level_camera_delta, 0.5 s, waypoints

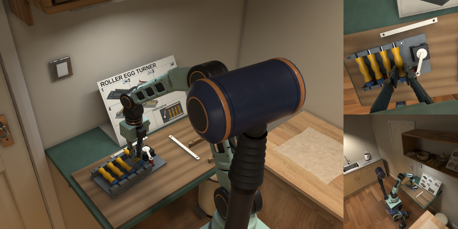R -133 952 1019, -1 100 0, 72 1 70, 19. Camera 1030, 0 59 81, 100 -1 0

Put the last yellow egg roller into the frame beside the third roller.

R500515500501500499492
